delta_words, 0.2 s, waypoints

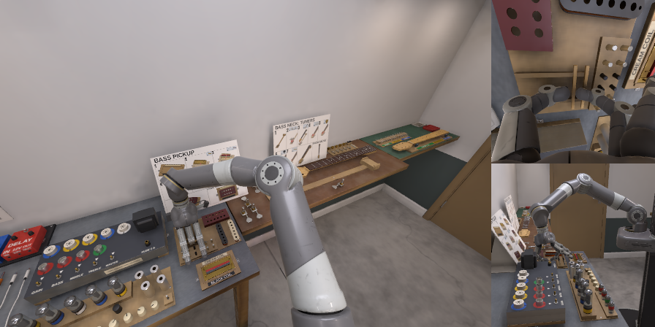R -232 730 479, 8 98 -17, 42 -18 -89, 9, tips 0 -18 158, 30 125 157, 0 14 160, -30 123 158. Base. Camera 745, 0 58 81, 100 0 0

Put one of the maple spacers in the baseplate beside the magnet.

R close 8t500504500i500500501m500495500r500501499 B500500500
